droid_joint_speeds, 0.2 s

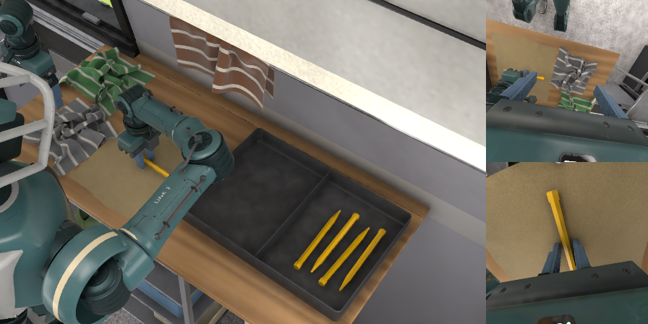R joints 99 2 -109 83 101 -73 -11, 438 58 13, 1 0 -100, 100 -2 1, 24. L joints 148 57 -117 123 127 -94 60, 316 230 244, 0 0 -100, 0 100 0, 110. Torso joints 320. Base. Camera -255 -763 1290, 51 38 -78, 60 -80 0

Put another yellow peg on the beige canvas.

[0.09, 0.04, 0.08, 0.03, 0.07, -0.10, -0.01, 0.78, 0.00, 0.00, 0.00, 0.01, 0.00, 0.00, 0.00, 0.00, 0.001, 0.000, 0.000, 0.00]
